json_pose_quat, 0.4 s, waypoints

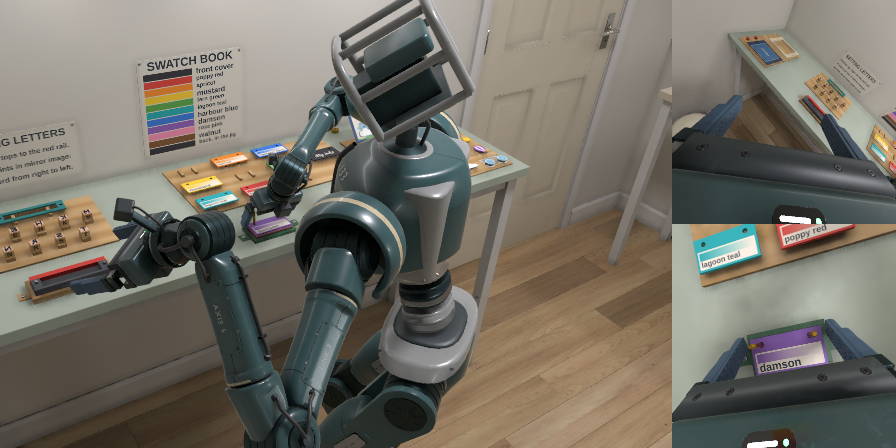R 395 -186 32, 42 -29 -86, -57 -82 0, 108. L 367 429 315, 88 0 -48, 9 -98 17, 110. Base. Camera -222 1080 934, 27 -79 -54, -93 -37 7
{"right": {"position": [0.395, -0.186, 0.032], "rotation": [0.080, 0.921, -0.286, 0.253], "gripper": 0.108}, "left": {"position": [0.367, 0.429, 0.315], "rotation": [0.051, 0.855, 0.084, 0.510], "gripper": 0.110}, "base": [0.000, 0.000, 0.000]}

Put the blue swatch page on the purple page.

{"right": {"position": [0.395, -0.186, 0.045], "rotation": [0.081, 0.921, -0.286, 0.252], "gripper": 0.110}}
